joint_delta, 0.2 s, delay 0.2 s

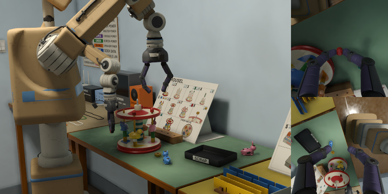R joints 135 6 -119 99 -60 40 4, 370 -108 1111, 0 0 -100, -100 4 0, 37, tips 0 -27 145, 0 27 146. L joints 90 63 -120 116 -62 -13 50, 288 390 844, 0 0 -100, 0 100 0, 11, tips 0 15 146, 0 -13 146. Torso joints 549. Base. Camera -39 -1503 1356, 25 95 -18, 96 -26 -3

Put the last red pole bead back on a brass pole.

R500500500500500500500501t500500500i500501500 L688530520606352623572489t500489496i500516493 B500500500
